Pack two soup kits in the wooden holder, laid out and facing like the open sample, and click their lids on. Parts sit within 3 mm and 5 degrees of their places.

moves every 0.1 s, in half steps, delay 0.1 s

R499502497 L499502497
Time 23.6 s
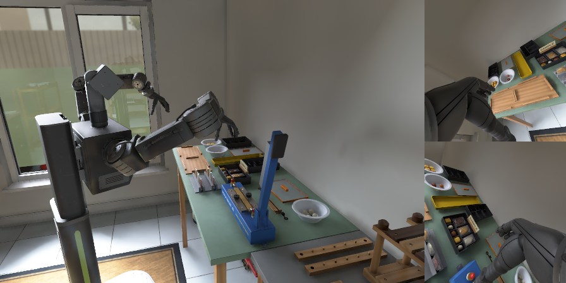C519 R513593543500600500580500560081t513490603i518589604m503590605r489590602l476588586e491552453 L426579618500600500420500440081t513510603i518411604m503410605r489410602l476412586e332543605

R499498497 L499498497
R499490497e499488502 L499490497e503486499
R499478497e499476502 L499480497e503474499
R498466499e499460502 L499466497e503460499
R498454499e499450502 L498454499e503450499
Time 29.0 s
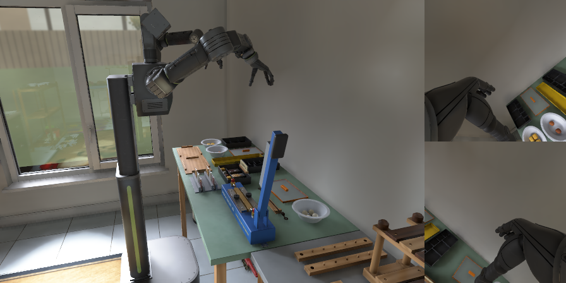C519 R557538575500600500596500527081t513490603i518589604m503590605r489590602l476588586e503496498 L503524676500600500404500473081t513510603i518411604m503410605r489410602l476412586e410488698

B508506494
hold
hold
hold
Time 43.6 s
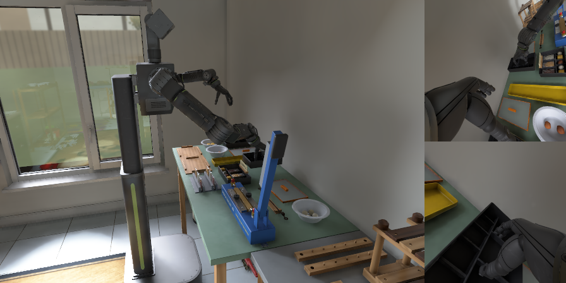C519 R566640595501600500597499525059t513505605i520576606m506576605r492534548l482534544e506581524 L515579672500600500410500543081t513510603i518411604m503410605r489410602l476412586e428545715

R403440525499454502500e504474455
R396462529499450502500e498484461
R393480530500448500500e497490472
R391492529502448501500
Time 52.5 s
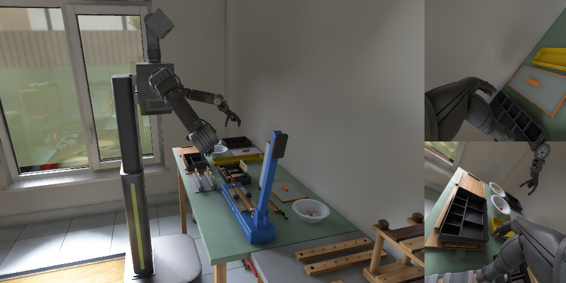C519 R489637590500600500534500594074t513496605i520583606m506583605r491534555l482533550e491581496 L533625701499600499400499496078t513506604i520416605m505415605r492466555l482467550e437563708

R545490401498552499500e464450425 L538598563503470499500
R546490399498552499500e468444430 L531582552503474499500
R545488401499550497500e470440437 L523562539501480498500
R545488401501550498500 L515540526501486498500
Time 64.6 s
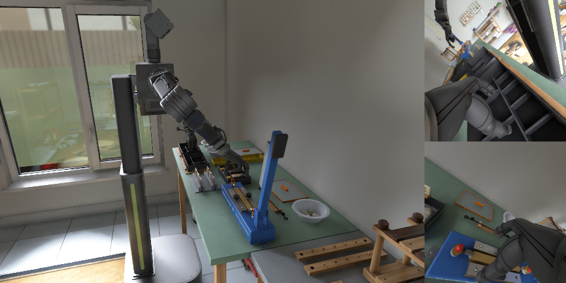C519 R524627519500600500600500491074t513496605i520583606m506583605r491534555l482533550e472541465 L460657675501600500475500597059t513495605i520424605m506424605r491465547l482465543e411558711

hold
Lt500487499i500507500m499506500r500499500
Lt500496500i500502500m500502500
Lt500501500i500499500m500499500r500501500
Lt500501500i500498500m500499500r500501500
Lt500501500i500498500m500498500
Lt500502500i500498500m500498500
Lt500507500i500494500m500494500r500500501l500500501
Li500495500r500501505l500501503
Li500497500m500497500r500500504l501502505
Lr500500503l500501503
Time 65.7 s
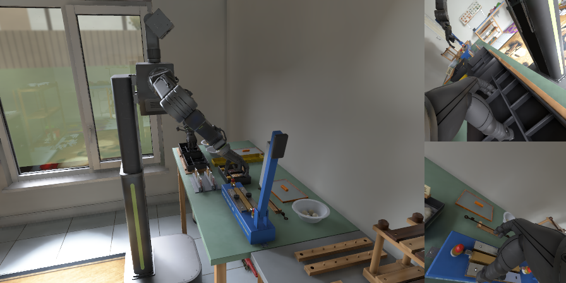C519 R523627519500600499600500491074t513496605i520583606m506583605r491534555l482533550e472541465 L460657675501600500475500597074t513503605i520417605m505418605r491466548l481465544e411558711

Lt499500500r500499503
Ll500500501
Lr500500503
hold
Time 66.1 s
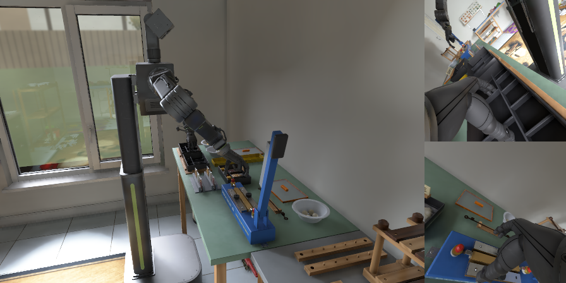C519 R523627519500600500600500491074t513496605i520583606m506583605r491534555l482533550e472541465 L460657675501600500475500597076t513505604i520417605m505417605r492465553l481467547e411558711

Ll500500501
Lr500500501l500500501
Ll500500501
L498494499l501500501
L498480499
L500456500500496500500l501500501
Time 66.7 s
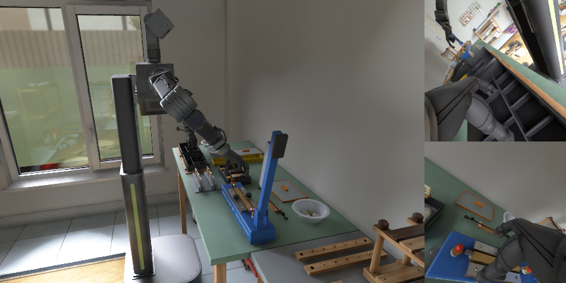C519 R524627519500600499600500491074t513496605i520583606m506583605r491534555l482533550e472541465 L460657675501600500475500597075t512505604i520417605m505417605r492466555l482467549e411558711

L505432504500492500500r500501500
R498502499 L515428507500482500500
L528442511500470500500
L540464513500460500500
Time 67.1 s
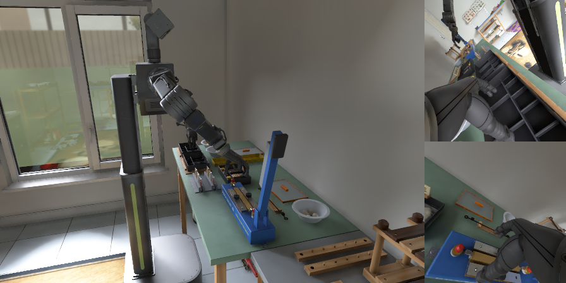C519 R523627519500600500600500491074t513496605i520583606m506583605r491534555l482533550e472541465 L461647675501600500470500595075t512505604i520417605m505417605r492466555l482467550e410551713

L546482515498454499500
L549492518498450499500
L549496518500450500500
L549496518500450500500
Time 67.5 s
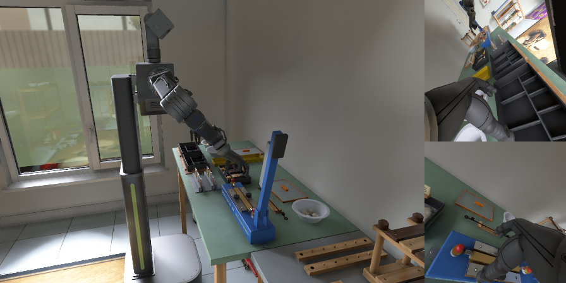C519 R524627519500600499600500491074t513496605i520583606m506583605r491534555l482533550e473541465 L469643678500600500447500585075t512505604i520417605m505417605r492467555l482467550e409548714

L547496518500450500500
L549496518500450500500
L547498518500448500500
L549498518501448498500
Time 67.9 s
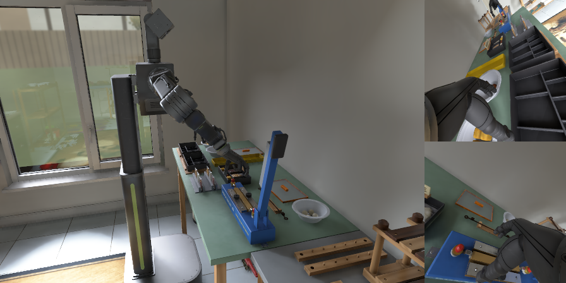C519 R523627519500600500600500491074t513496605i520583606m506583605r491534555l482533550e473541465 L477642681500600500426500567075t512505604i520417605m505417605r492467555l482467550e410548714

L547496518501450498500
L547496518501450498500
L549496518500450500500
L549496518500448500500
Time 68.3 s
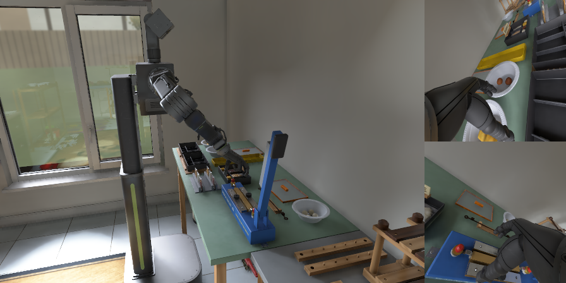C519 R524627519500600500600500491074t513496605i520583606m506583605r491534555l482533550e472541465 L484642684500600500410500544075t512505604i520417605m505417605r492467555l482467550e411550714

L550496521501448498500
L550496521501448498500
L548496520501448498500
L549496518501448498500
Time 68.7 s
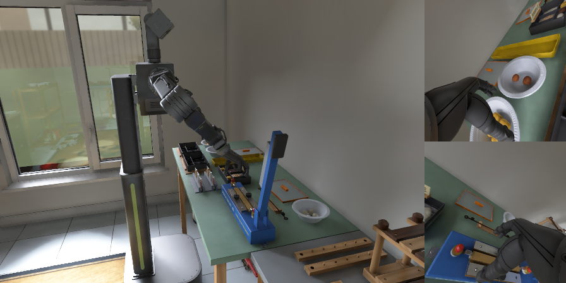C519 R524627519500600500600500491074t513496605i520583606m506583605r491534555l482533550e472541465 L493641687500600500402500517075t512505604i520417605m505417605r492467555l482467550e411556712

L546496520501448498500
L545498517500452500500
L541498516500456500500
L534498513500464500500
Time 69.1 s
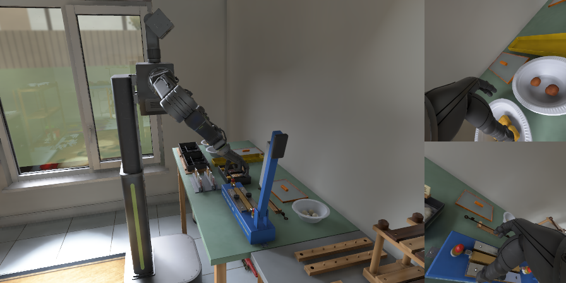C519 R524627519500600500600500491074t513496605i520583606m506583605r491534555l482533550e472541465 L500640690500600500401500489075t512505604i520417605m505417605r492467555l482467550e412564709

L524500510501474498500
L515500507501484498500
hold
L502500501502496501500
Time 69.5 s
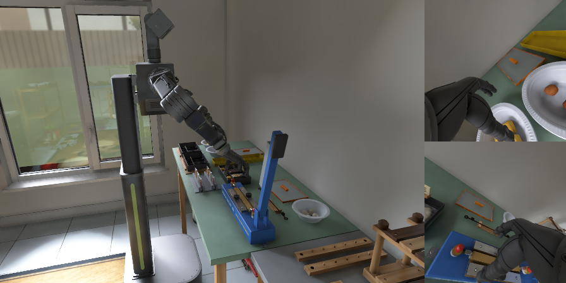C519 R524627519500600500600500491074t513496605i520583606m506583605r491534555l482533550e472541465 L504640691500600499403500475075t512505604i520417605m505417605r492467555l482467550e414569707

hold
hold
L498502499500500500500
hold
B497496500
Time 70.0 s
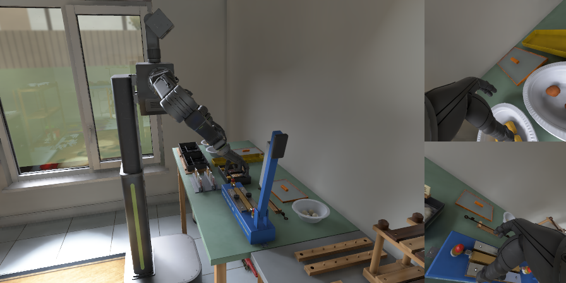C519 R524627519500600500600500491074t513496605i520583606m506583605r491534555l482533550e472541465 L505640691500600500403500474075t512505604i520417605m505417605r492467555l482467550e415570706

B493488500
B489479500
B485472500
B480465500
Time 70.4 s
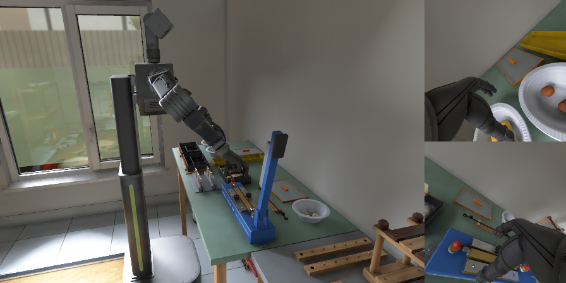C519 R522627515500600499600500491074t513496605i520583606m506583605r491534555l482533550e471541460 L503640688500600499403500474075t512505604i520417605m505417605r492467555l482467550e413570702

B476457500
B473451500
B470447500
B467443500
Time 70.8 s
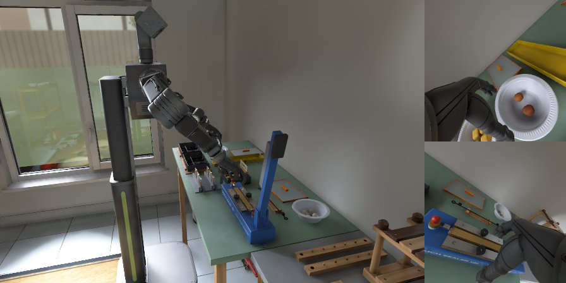C519 R517627496500600499600500491074t513496605i520583606m506583605r491534555l482533550e466541442 L499640668500600500403500474075t512505604i520417605m505417605r492467555l482467550e408570683

B465439500
B464437499
B464436499
B464436500
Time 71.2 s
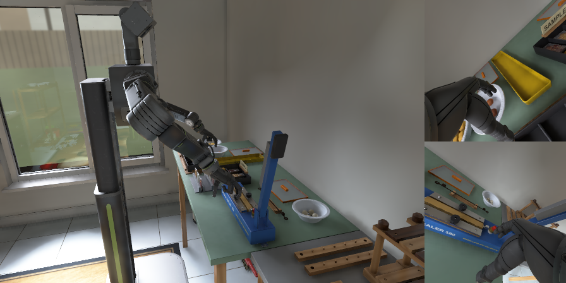C519 R510627468500600499600500490074t513496605i520583606m506583605r491534555l482533550e459541415 L491640641500600500403500474075t512505604i520417605m505417605r492467555l482467550e401570656

B465437500
B466439500
B468442500
B470446500
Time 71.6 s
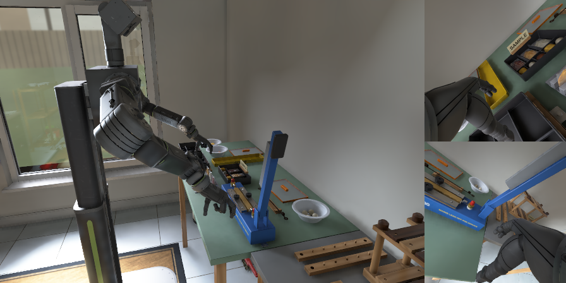C519 R502627439500600500600500490074t513496605i520583606m506583605r491534555l482533550e451541386 L484640612500600500403500474075t512505604i520417605m505417605r492467555l482467550e394570627

B473452499
B476458499
R499500504500500500500 B480465500
B484471501
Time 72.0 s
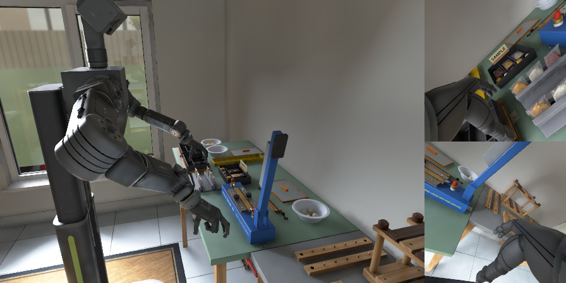C519 R496627416500600500600500490074t513496605i520583606m506583605r491534555l482533550e445541363 L477639589500600500403500474075t512505604i520417605m505417605r492467555l482467550e388570604

B488479500
B493487500
R498500506
hold
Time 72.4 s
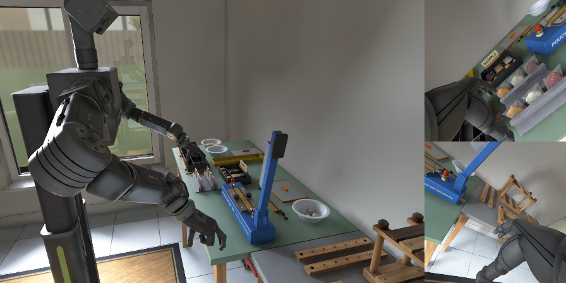C519 R493628405500600500600500490074t513496605i520583606m506583605r491534555l482533550e442541353 L475639577500600501403500474075t512505604i520417605m505417605r492467555l482467550e385570594

hold
hold
hold
hold
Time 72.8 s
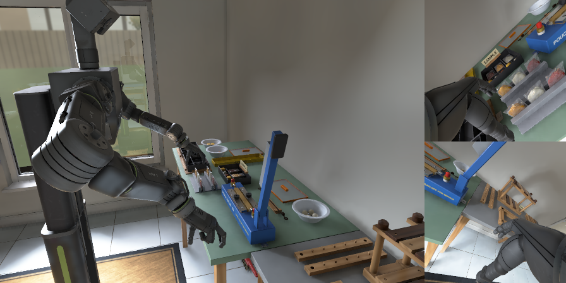C519 R494627407500600499600500490074t513496605i520583606m506583605r491534555l482533550e442541353 L475640580500600500403500474075t512505604i520417605m505417605r492467555l482467550e385570594

hold
hold
hold
L496502507t500496500i500504500m500504500
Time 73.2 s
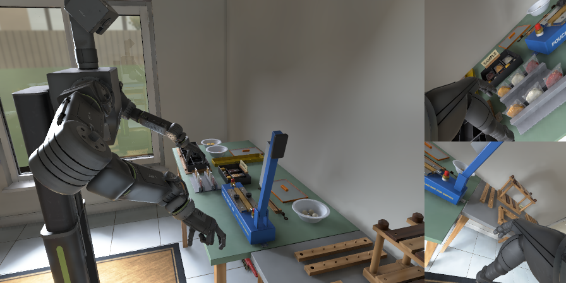C519 R493628406500600500600500490074t513496605i520583606m506583605r491534555l482533550e442541353 L475640579500600500403500474075t512505604i520417605m505417605r492467555l482467550e385570594

L494500511t500490500i500510500m500510500
L493498515t500488500i500512500m500512500
L493498515t500489500i500512500m500512500
Lt500489500i500512500m500512500
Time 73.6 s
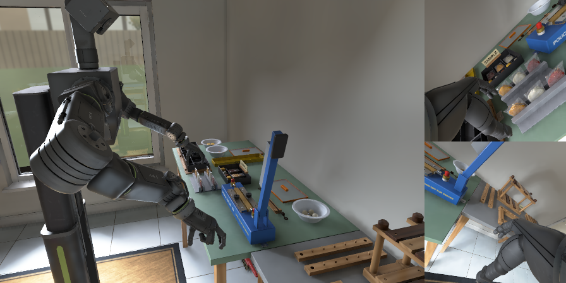C519 R493627406500600500600500490074t513496605i520583606m506583605r491534555l482533550e442541353 L474640580500600500403500474058t512497605i520426605m505425605r492467555l482467550e384569594

Lt500488500i500512500m500512500
Lt500489500i500512500m500512500
Lt500490500i500505500m500505500
Lt500497500i500504500m500504500
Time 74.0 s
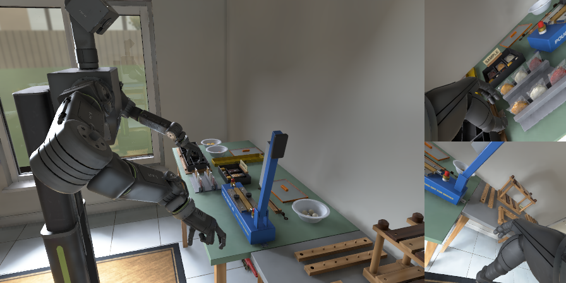C519 R493627406500600500600500490074t513496605i520583606m506583605r491534555l482533550e442541353 L474639582500600500403500474031t512483605i520440605m505440605r492467555l482467550e384568595

Lt500496500i500502500m500502500
Lt500497499i500503499m500503499
Lt501491498i499506499m500506499r500499498l500500499
Lt500499500i500501500m500501500r500499500l500500501
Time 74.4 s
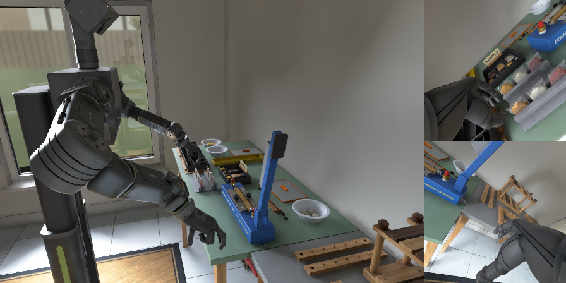C519 R493627406500600500600500490074t513496605i520583606m506583605r491534555l482533550e442541353 L474639581500600500403500474021t512478605i520444605m505444605r492467555l482467550e384568595

Li500499501m500499501r500500501
hold
hold
hold
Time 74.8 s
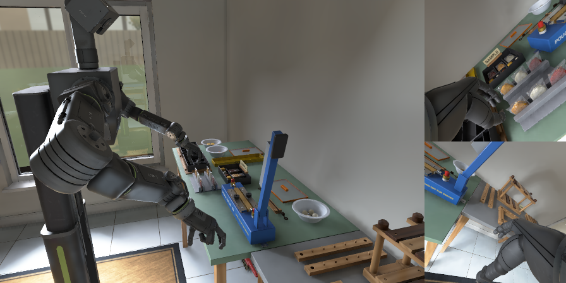C519 R493627406500600500600500490074t513496605i520583606m506583605r491534555l482533550e442541353 L474639581500600500403500474019t512476604i520445606m505445606r492466556l482467550e384568595

L502508488
L506514477
L509528465
L510540463
L507544473
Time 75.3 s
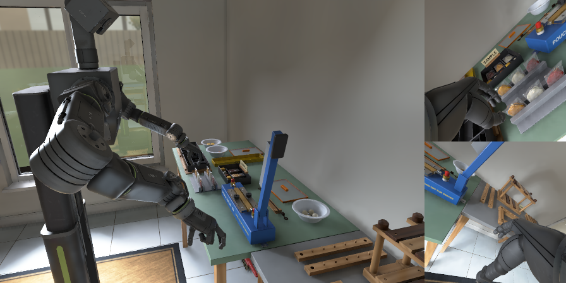C519 R493627406500600500600500490074t513496605i520583606m506583605r491534555l482533550e442541353 L475641579500600500403500474019t512476605i520445606m505445606r492466556l482467551e385571593

L503540484
L500526494
hold
L498506499
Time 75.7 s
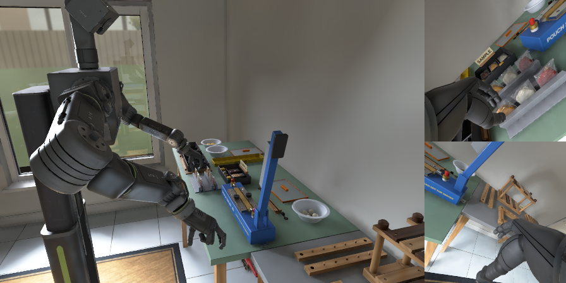C519 R493627406500600500600500490074t513496605i520583606m506583605r491534555l482533550e442541353 L476647575500600500403500474019t512476605i520445606m505445606r492466556l482467551e386576590

hold
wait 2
Lt500495500i500506500m500506500
hold
Lt500495500i500507500m500506500
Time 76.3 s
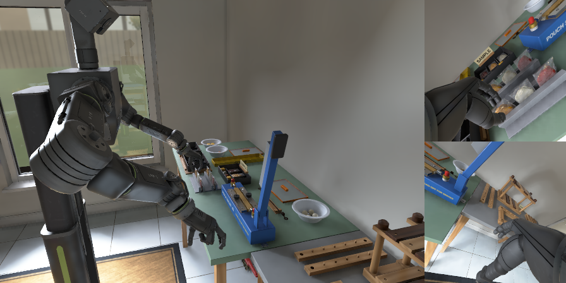C519 R493627406500600500600500490074t513496605i520583606m506583605r491534555l482533550e442541353 L476648575500600500403500474018t512476605i520446606m505446606r492466556l482467551e386577590

Lt500497500i500502500m500502500
Lt500495499i500504499m500503499r500500499l500500499
Lt500498500i500501500m500502500
Lt500498499i500503499m500502499
